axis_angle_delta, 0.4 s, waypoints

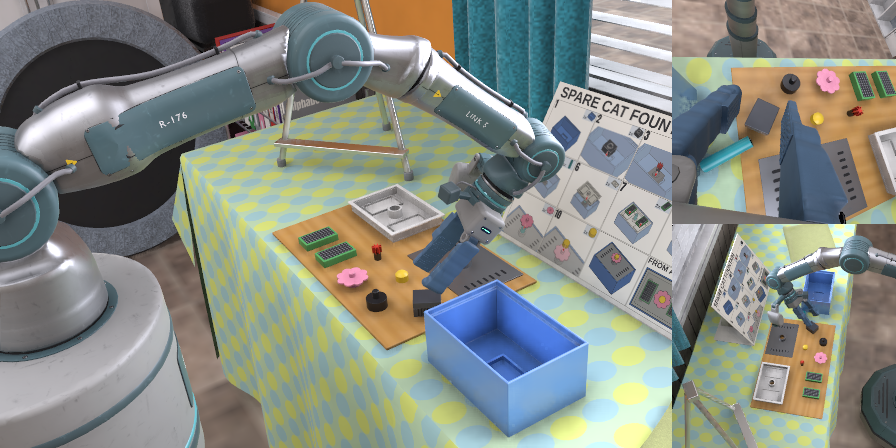R 588 -16 83, -59 34 -73, 44 90 6, 50. Camera 42 -838 726, 38 79 -49, 86 -49 -13

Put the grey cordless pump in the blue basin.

position: 0.2 0.4 -1.3; rotation: -0.18 0.38 -0.91 9.2
